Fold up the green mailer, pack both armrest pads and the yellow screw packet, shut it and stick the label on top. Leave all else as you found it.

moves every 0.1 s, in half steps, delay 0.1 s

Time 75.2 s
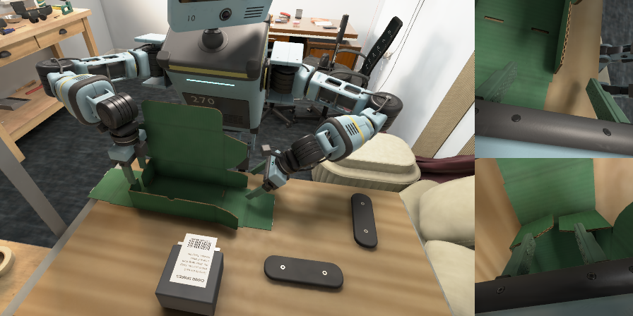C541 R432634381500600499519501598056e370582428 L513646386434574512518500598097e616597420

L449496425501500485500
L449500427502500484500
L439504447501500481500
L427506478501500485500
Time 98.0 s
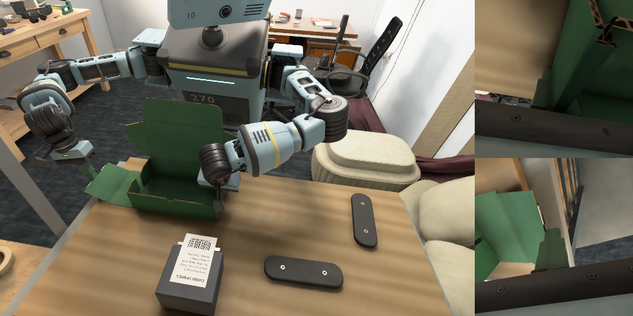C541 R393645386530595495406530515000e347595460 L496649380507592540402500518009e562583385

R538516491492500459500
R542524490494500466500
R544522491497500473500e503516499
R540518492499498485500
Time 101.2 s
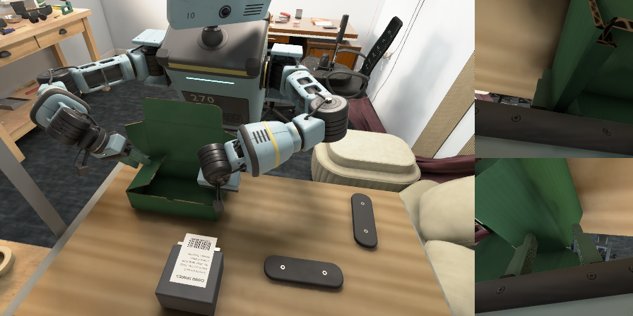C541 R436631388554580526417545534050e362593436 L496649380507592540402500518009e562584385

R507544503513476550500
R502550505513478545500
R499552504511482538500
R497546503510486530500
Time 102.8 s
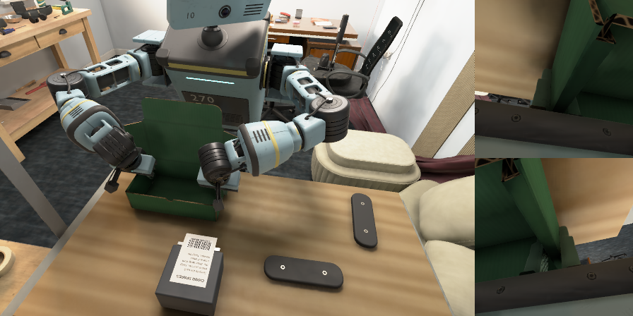C541 R434644391506589545401499515016e379589422 L495649380507592538401500517010e562583385

hold
hold
R502504501504494519500
R499502502503490525500e536476479
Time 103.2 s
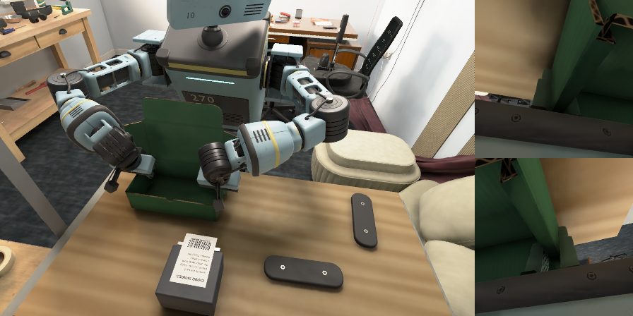C541 R434644391505589545401498515014e379589422 L495649380507592538401500517009e562583385

R499498502501496513492e519472488
R504498500500502496500
R504498500499506487500
R502500501498506489496
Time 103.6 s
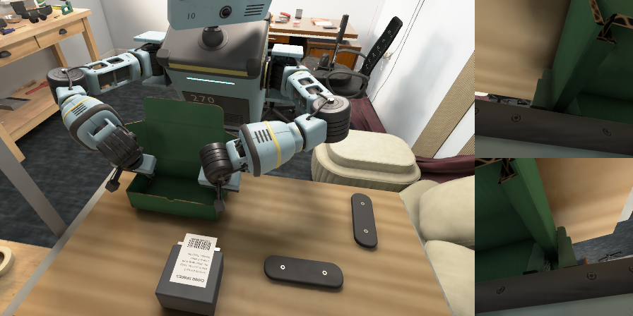C541 R434643391502589545401495515010e380586421 L496649380506592539402499517009e563583385

R502506501499500502500
R503508497502494511500e522490487
R503508497 L497502501
hold
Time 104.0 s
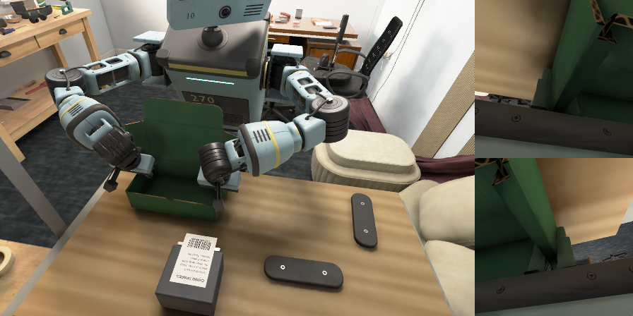C541 R434644391504589545401496516010e379586422 L495649380507592538402500517009e562583385

R502506501502498507500
hold
hold
R504514501
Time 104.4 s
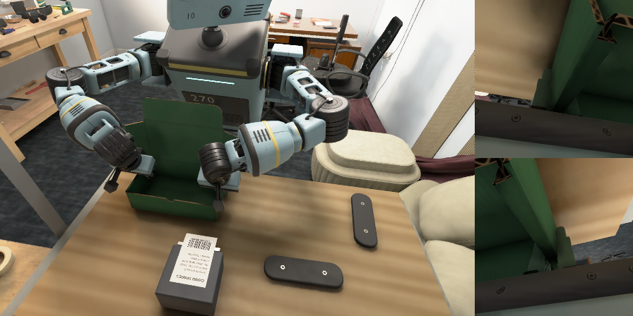C541 R434644391504589545401496516010e379585422 L496649380507592538402500517009e562583385

R504524501
R502532501
R502540501500498504500
R502546501
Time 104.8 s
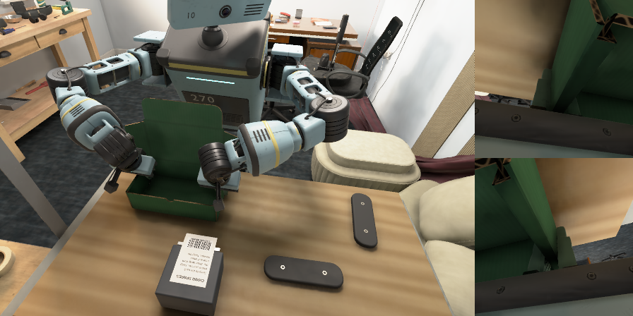C541 R434645391504589545401497516010e379586422 L496649380507592538402500517009e562583385

R501548503502498505500
R501544503
R500542504504500506500
hold
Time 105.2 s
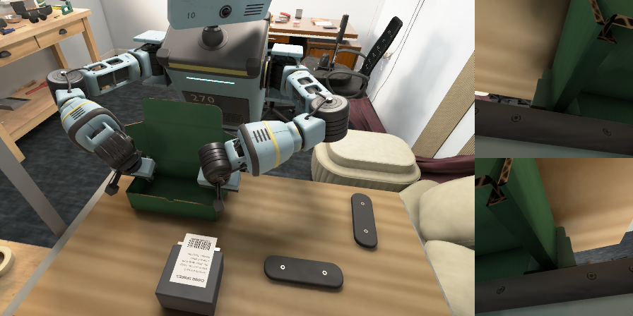C541 R434648390506590543401499516010e378588422 L496649380507592538402500517009e562583385

hold
hold
R502524505509500504540 L496504509511500498540
R503512503509500504540 L496504516518500498500
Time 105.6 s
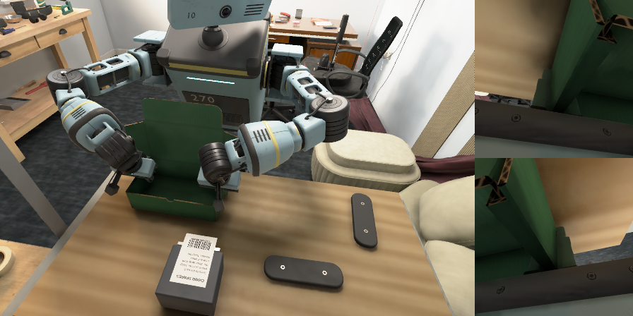C541 R434648390505591542401499516009e378588422 L496649380507592539402500517009e562583385

R504502501509500504539 L499498515515500499500
R504484500 L500486506
R500450483504498501500 L499452485503502499500
R492416465496498500500e515450495 L500412460496500500500e492450503
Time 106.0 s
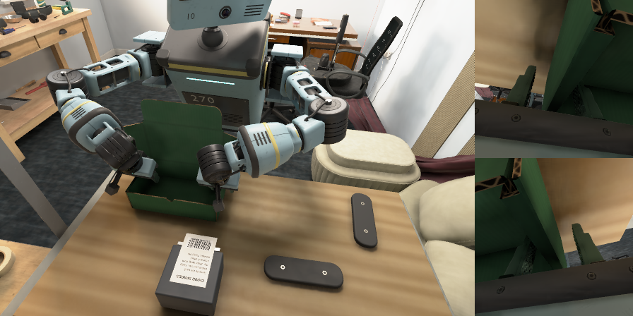C541 R434646390504590544401497516050e379587422 L495646381507589545401500517049e561584385

R480404462486498503500 L508400450484498502500
R468410473479498505500 L522412448480492503500
R447434499479500505500 L545450444485474501500
R428456526480500503500 L563486436490456498500
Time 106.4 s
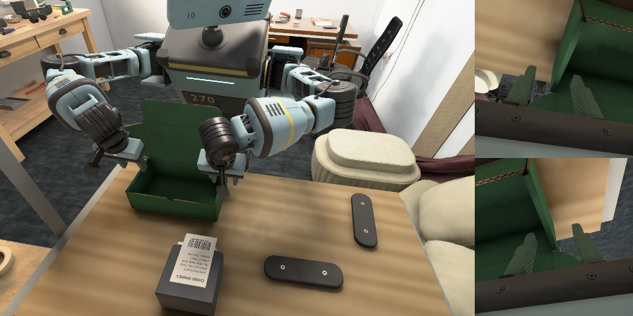C541 R429626383502595532401497516050e379576423 L498627370504594535401499512049e563573387

R415472544482500502500 L572508433496444499500e556502515
R411480554484500502500 L575514432499440497500e550504515
R410482558484500502500 L577516433499440497500e547508516
R410482558484498502500 L577518433499440497500
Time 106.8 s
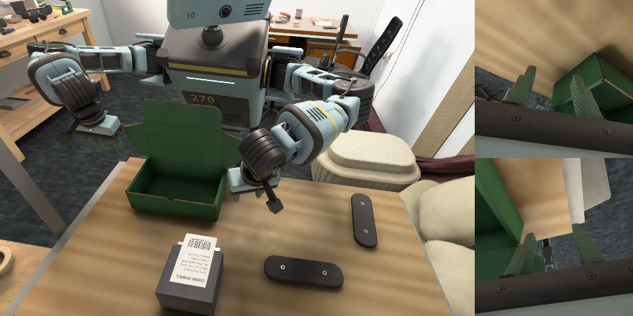C541 R410620393500598519401497516050e362572438 L514628355491595531405501470049e574573390

R410482558484498502500 L577516433500440500500
R410484558484500502500 L577518433500440500500
R410482558484500502500e455514607 L578518431499438497500
R417482554486500503500e466514600 L575516432499440497500
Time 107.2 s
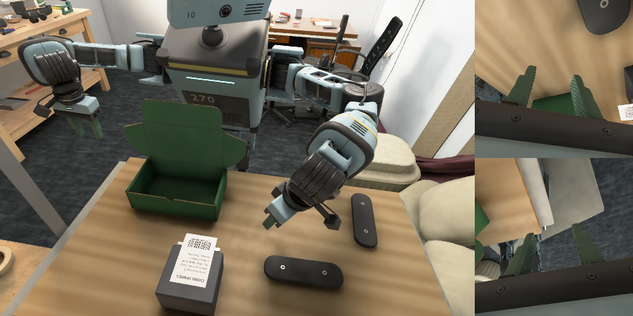C541 R390616405498600506401498516050e348574461 L531632340479595524428501430049e582576392

R449490532492500503500 L576516430499440497500
R484498509 L578516431499440497500e499506497
L580520430498440499500
L574516434498444499500
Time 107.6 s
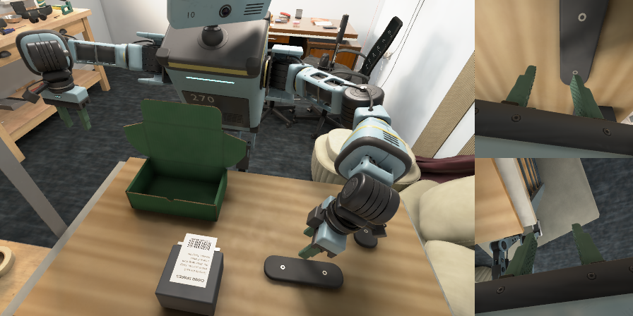C541 R381614411497600500401497516050e343576475 L548635325472595512467502405049e584579393

L545510461499466497500
L511504487
L498500499500500500500
R500500500 L498500499500500500500
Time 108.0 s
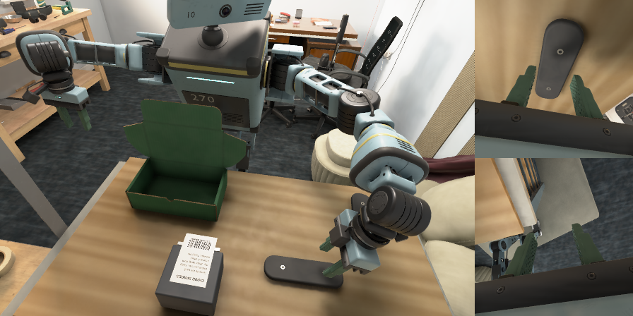C541 R381614411497600501401497516050e343576475 L556637318471596505488502401049e582581392

hold
hold
hold
R499500502 L501500503
R499498502
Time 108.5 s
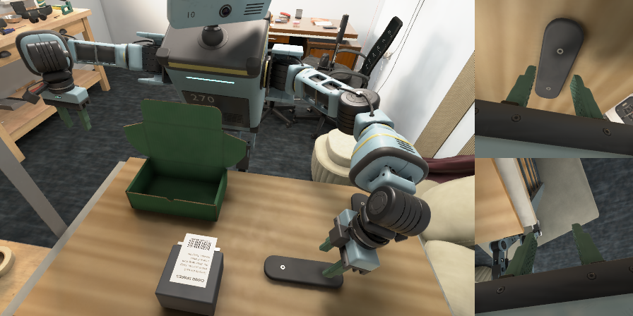C541 R381614411497600501401497516050e343576475 L556637318471596505488502401049e582581391

hold
hold
hold
L495540496500500500533
L492576493
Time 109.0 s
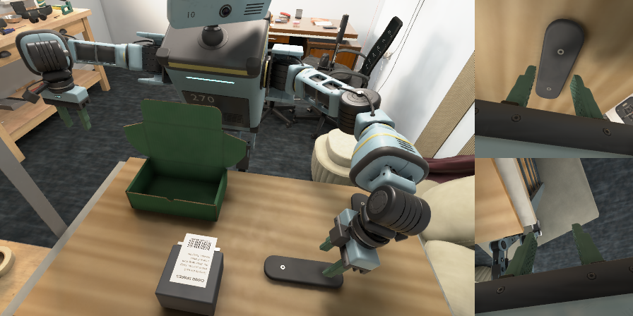C541 R381614411497600501401497516050e343576475 L556637318471596505488502401049e582581392

L491574495
L494548498
L497524501
L499508502
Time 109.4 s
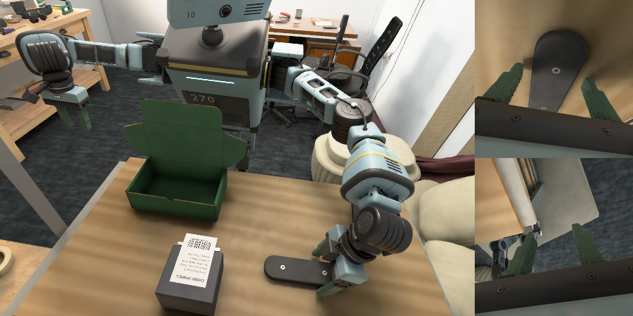C541 R381614411497600501401497516050e343576475 L555650317471596505488502401082e580588390

hold
hold
L500500500500502500469
hold
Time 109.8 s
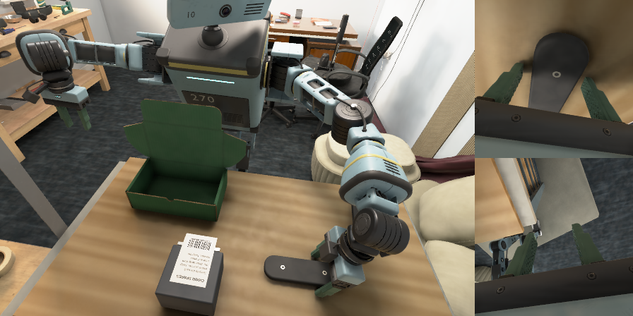C541 R381614411497600501401497516050e343576475 L555651317471596505488501401080e580589390

hold
hold
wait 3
L500492500
L495480502
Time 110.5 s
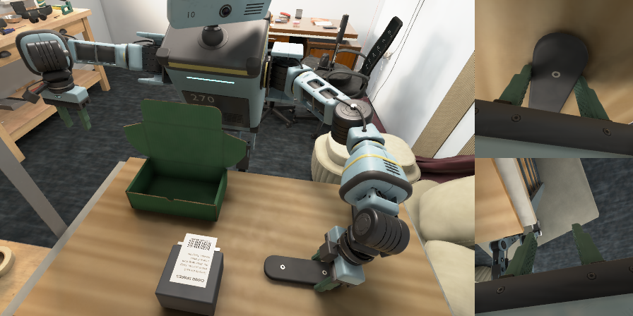C541 R381614411497600501401497516050e343576475 L555651317471596505487501401059e580589390

L479448511e514462508
L458422525
L437416540
L423424550
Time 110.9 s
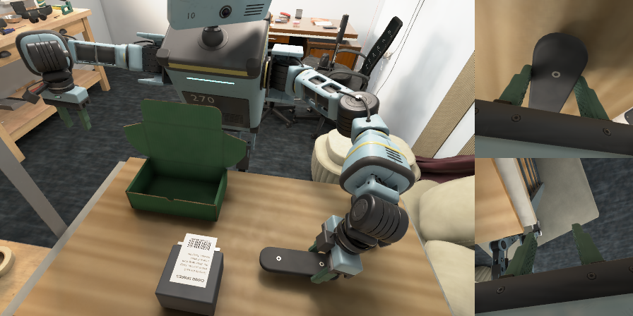C541 R381614411497600501401497516050e343577475 L550641320471596505487501401059e583582392

L415438555500502500500
L410450558e505464510
L406468561501502503500e498470506
L403486564501502503500e493480502
